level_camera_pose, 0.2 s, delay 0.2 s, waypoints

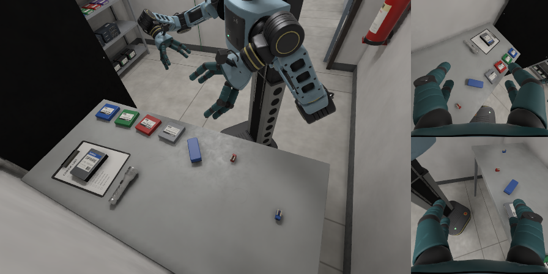R -195 491 841, 55 63 -55, -65 -9 -76, 112, tips 19 -66 131, 19 66 131, -19 66 131, -19 -66 131. L -41 339 390, -79 61 -4, -30 -34 89, 98, tips 19 57 131, 19 -58 132, -19 -58 132, -19 58 132. Camera 753, -10 80 59, 99 12 0
R451623460555563445435491424112t500500500i500500500m500500500r500500500 L490585348421561496470466589098t500500500i500500500m500500500r500500500

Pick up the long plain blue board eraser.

L485599351430569479445467577074t500486500i500520501m500520501r500480501
